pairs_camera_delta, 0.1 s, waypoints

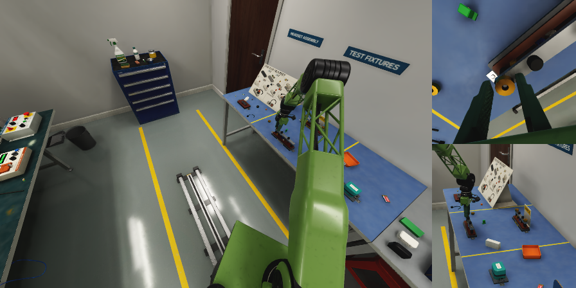R 496 -122 1195, 0 65 76, 5 76 -65, 34. Base. Camera 892, 0 -65 -76

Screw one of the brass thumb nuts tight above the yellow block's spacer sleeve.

position x=+0 y=+0 z=+0 rotation rx=+0.3 ry=-24.9 rz=-28.8 | base forward=+0 left=+0 turn_left=+0.0
